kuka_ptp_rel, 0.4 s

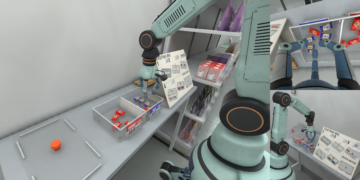R joints 6 -4 125 -4 50 -44, 317 -56 109, -4 -8 -100, 76 65 -8, 32, tips 0 -30 146, 18 10 145, -18 10 145. Torso joints 151. Base. Camera 104 464 413, 42 -78 -47, -85 -52 8

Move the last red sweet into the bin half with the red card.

PTP_REL {A1 -1.04, A2 1.66, A3 1.61, A4 -4.65, A5 0.57, A6 -3.74}
GRIP(30.0)
SET_thumb({thumb_x 0.0, thumb_y -2.1, thumb_z 2.1})
SET_index({index_x 8.6, index_y 5.1, index_z 3.4})
SET_middle({middle_x -8.6, middle_y 4.8, middle_z 3.4})
